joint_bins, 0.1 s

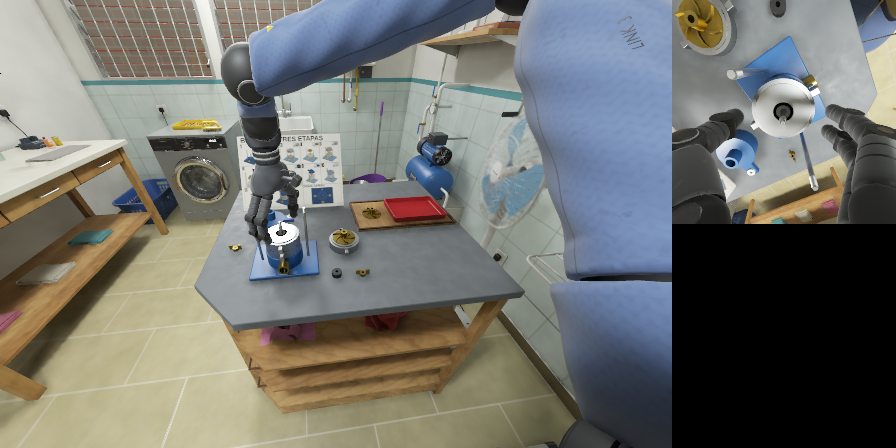R joints 130 16 -115 109 -65 32 41, 669 33 147, 0 0 -100, -78 63 0, 107, tips 0 -66 177, 15 64 178, -15 64 178. Torso joints 496. Base. Head -12 36. Camera 142 -21 508, 79 -16 -58, -20 -98 0

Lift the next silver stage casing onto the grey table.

126 128 127 129 129 125 129 180 128 128 128 128 128 128 128 128 128 128 128 128 128 128 128
